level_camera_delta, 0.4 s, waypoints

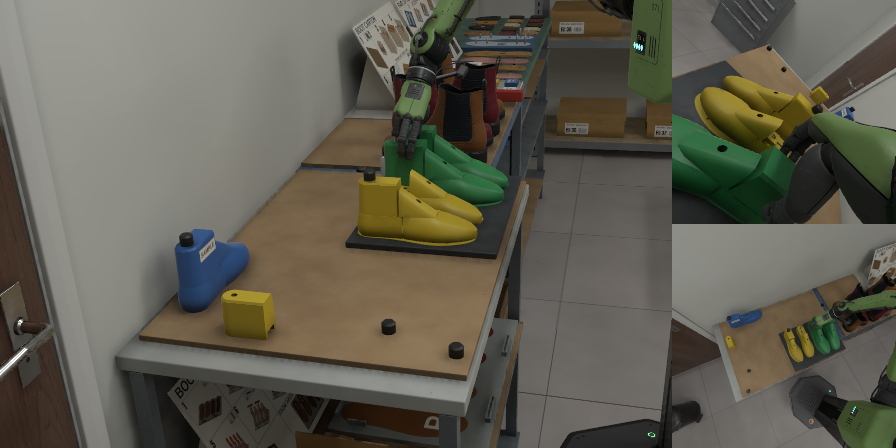R 121 606 1739, -19 98 6, -32 -1 -95, 59, tips 15 10 124, 23 84 126, 6 84 126, -10 40 66. Base. Camera 746, -3 41 91, 100 7 0

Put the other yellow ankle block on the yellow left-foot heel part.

R501447500500500500501t500500500i500500500m500501500r500500500 B500500500
